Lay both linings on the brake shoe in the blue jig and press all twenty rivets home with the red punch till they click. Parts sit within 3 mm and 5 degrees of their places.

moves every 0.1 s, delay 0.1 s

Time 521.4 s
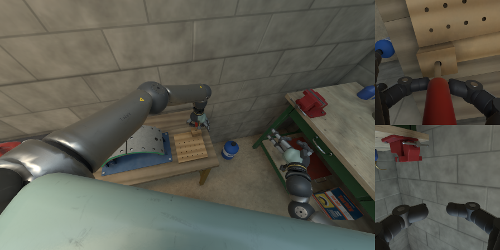C556 R621642322543516589410500543021t500480629i523601631m500518631r477603629e621600198 L512689371499600500400499505019t500521629i523421645m500484632r477422645e470576325 E510556

hold
hold
hold
L497499499
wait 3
L499506498
L499514498
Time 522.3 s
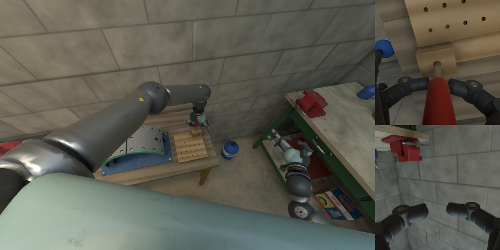C556 R621642322543516589410500543021t500480629i523601631m500518631r477603629e621600198 L512689371499600500400499505019t500521629i523421645m500484632r477422645e470577324 E510556

L500517498
L500515498
L500510499e515513488
L499505499
hold
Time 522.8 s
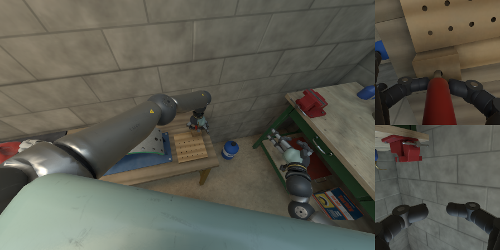C556 R621642322543516589410500543021t500480629i523601631m500518631r477603629e621600198 L512697371498600499400498505019t500521629i523421645m500484632r477422645e477584318 E510556

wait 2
L498499498t500498499m500505497
Lt500501500m500501500
Lm500499500
Lt500501500
L498499498t500501500m500499499
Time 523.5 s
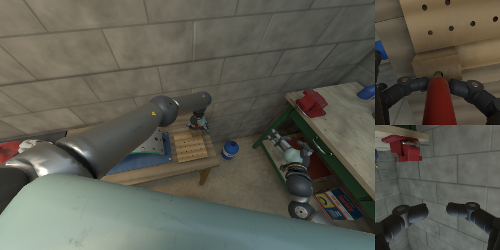C556 R621642323543516589410500543021t500480629i523601631m500518631r477603629e622600198 L512698371499600500400499505023t500522630i523421645m500482633r477422645e477584318 E510556

Lt500501500m500499499
Lt500505499i500498499m500495499r500498499
L498498497t500508499i500488493m500489498r500488494
L498491497t500510501i500483489m500489499r500486492
L497482498t500508501i500484489m500491499r500486492
L498469499t500504500i500488491r500487491
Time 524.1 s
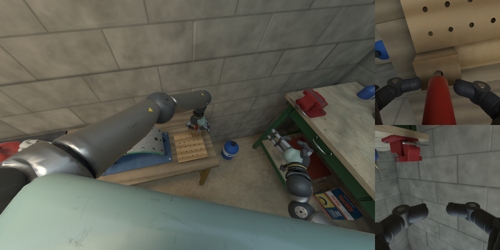C556 R621642323543516589410500543021t500480629i523601631m500518631r477603629e621600198 L512694371499600500400499505043t500531630i523406636m500471631r477409638e473580322 E510556

L497459498i500492494r500490492
L494448497i500495496r500493494
L487445494m500501500r500495496e467459518
L466457489m500501500e452464516
L446473483t500499500i500499499
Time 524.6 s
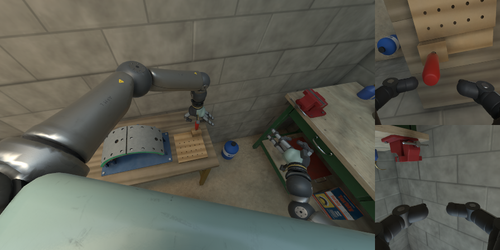C556 R621643322543516589410500543021t500480629i523601631m500518631r477603629e621601198 L505670369499600501400499505046t500533629i523399631m500469631r477397629e452561333 E510556

L437481481i500498498
L436482481
L438482481e439482493
L438482481
L439481481
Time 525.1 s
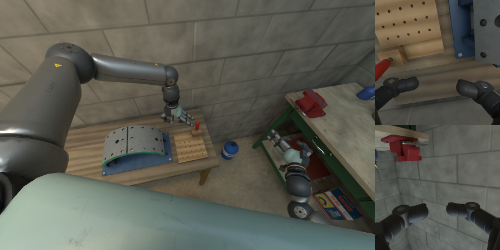C556 R621643322543516589410501543021t500480629i523601631m500518631r477603629e622601198 L473660360499600501400499506045t500532629i523399631m500470631r477397629e416551331 E510556

L438481481
L438481482499500500500
L437482482e448487468
L438482483
L439481483
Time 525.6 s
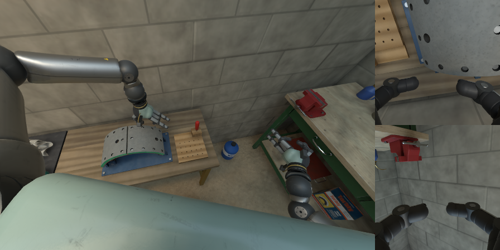C556 R621642323542516589410500543021t500480629i523601631m500518631r477603629e622600198 L439649351500600501400500506045t500532629i523399631m500470631r477397629e385544314 E510556

L440481483
L443482483500500500500
L455486486
L468490490
L484494495499500500500
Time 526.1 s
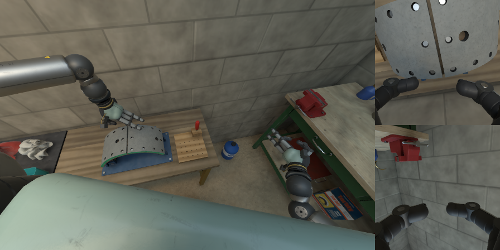C556 R621642323543516589410501543021t500480629i523601631m500518631r477603629e623600199 L413641344500600501400500506045t500532629i523399631m500470631r477397629e367545293 E510556

hold
hold
hold
hold
hold
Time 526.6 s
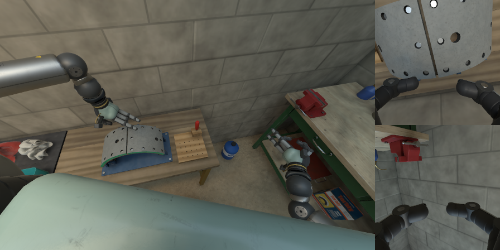C556 R621642323543516589410501543021t500480629i523601631m500518631r477603629e622600198 L411640343500600500400500506045t500532629i523399631m500470631r477397629e366545292 E510556

hold
L501500499
hold
hold
hold
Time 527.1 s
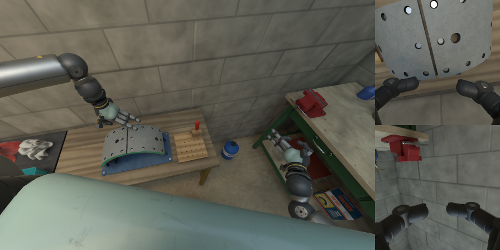C556 R621642323543516589410501543021t500480629i523601631m500518631r477603629e622600198 L412640344500600500400500506045t500532629i523399631m500470631r477397629e366545293 E510556

hold
L489495487506500500500t500502501m500497501
L478492476511500499500t500506506m500494506
L471490467515500498500t500507508m500493508
L469490464517500498500t500505506m500495506
L469490464517500498500e487528404
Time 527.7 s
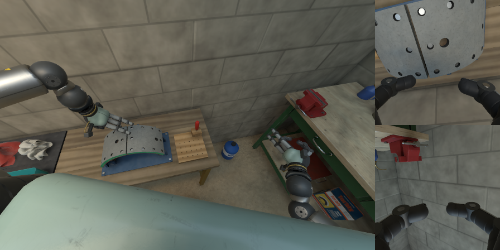C556 R621642322543516589410501543021t500480629i523601631m500518631r477603629e622600198 L402637334502599517400501506057t500538635i523399631m500463637r477397629e355555262 E510556

L468490465517500498500e500519399
L468489466517500499500e512505396
L471489469515500499500e522503408
L475491474513499499500t500500499e528508425
L484495483509499499500e522507450
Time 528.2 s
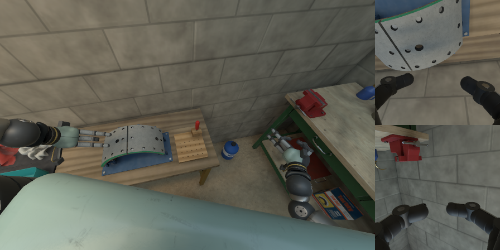C556 R621642323543516589410501543021t500480629i523601631m500518631r477603629e622601199 L385631317504589545400501506060t500539637i523399631m500462639r477397629e362561213 E510556

L494498493504500500500t500501500e510502480
Le502501496
L500500502
hold
hold
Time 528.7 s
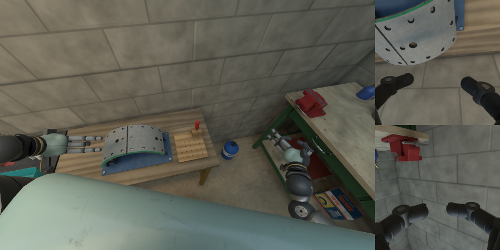C556 R621642323543516589410501543021t500480629i523601631m500518631r477603629e623601199 L382630314504587550400501506060t500540637i523399631m500462639r477397629e364561207 E510556

hold
L501500499
hold
hold
hold
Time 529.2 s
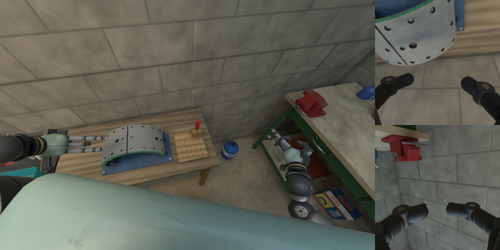C556 R621642323543516589410501543021t500480629i523601631m500518631r477603629e623601199 L382630314504587550400501506060t500540637i523399631m500462639r477397629e364562208 E510556

hold
hold
hold
hold
hold
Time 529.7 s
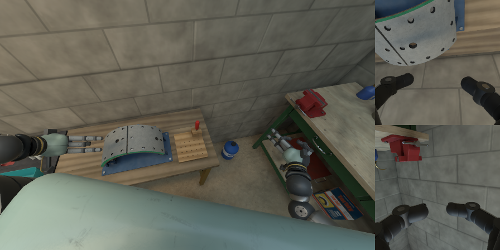C556 R621642323543516589410501543021t500480629i523601631m500518631r477603629e623601199 L382630314504587550400501506060t500540637i523399631m500462639r477397629e364562207 E510556

hold
hold
hold
hold
hold
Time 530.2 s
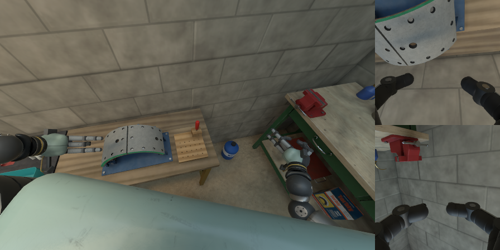C556 R621642323543516589410501543021t500480629i523601631m500518631r477603629e623601199 L382630314504587550400501506060t500540637i523399631m500462639r477397629e364562207 E510556

done
